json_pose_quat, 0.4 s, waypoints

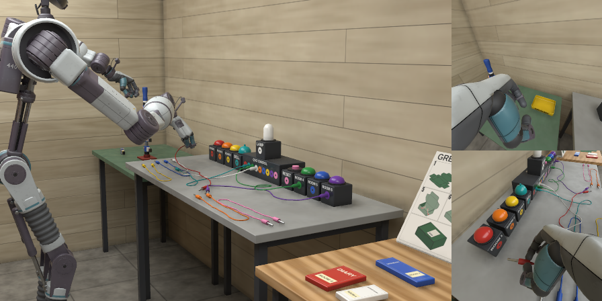R 749 178 81, 37 39 -84, 13 -92 -37, 0, tips 25 43 133, 28 70 135, 9 55 79. L 586 526 303, 31 -35 -88, -76 -65 -1, 10, tips 25 -36 133, 26 -80 136, 8 -54 93. Base. Camera -347 -2400 553, 44 88 -17, 89 -45 -1
{"right": {"position": [0.749, 0.178, 0.081], "rotation": [0.200, -0.959, -0.028, -0.200], "gripper": 0.000, "thumb": [0.025, 0.043, 0.133], "index": [0.028, 0.070, 0.135], "middle": [0.009, 0.055, 0.079]}, "left": {"position": [0.586, 0.526, 0.303], "rotation": [0.099, 0.881, -0.407, 0.220], "gripper": 0.010, "thumb": [0.025, -0.036, 0.133], "index": [0.026, -0.080, 0.136], "middle": [0.008, -0.054, 0.093]}, "base": [0.000, 0.000, 0.000]}

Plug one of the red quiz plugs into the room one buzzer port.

{"right": {"position": [0.774, 0.164, 0.051], "rotation": [0.205, -0.949, 0.102, -0.217], "thumb": [0.026, 0.052, 0.129], "index": [0.029, 0.061, 0.131]}, "left": {"position": [0.586, 0.526, 0.302], "thumb": [0.025, -0.036, 0.134], "index": [0.025, -0.080, 0.136]}}
